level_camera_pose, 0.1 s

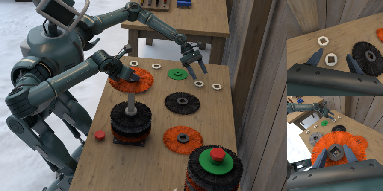R -21 853 1219, 48 67 57, 76 1 -65, 52. L 329 1112 1614, 49 66 -57, -74 -2 -67, 74. Base. Camera 1932, 2 62 79, 100 -3 0
R495713555548567557576501435052 L582778654549566443426498433074 B500500500

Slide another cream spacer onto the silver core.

R495713555548567557576501435043 L583778655550566444427498432074
